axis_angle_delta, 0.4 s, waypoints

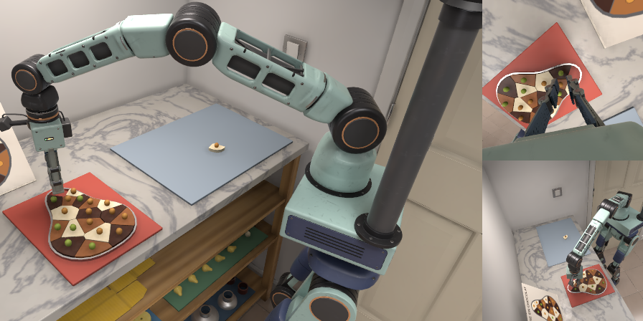R 650 230 74, 1 1 -100, 80 -59 0, 21. Base. Camera -31 780 719, 29 -77 -56, -90 -42 10

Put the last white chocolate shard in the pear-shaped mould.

position: -7.2 -14.3 2.6; rotation: -0.19 0.38 0.90 0.8; gripper: 2.5
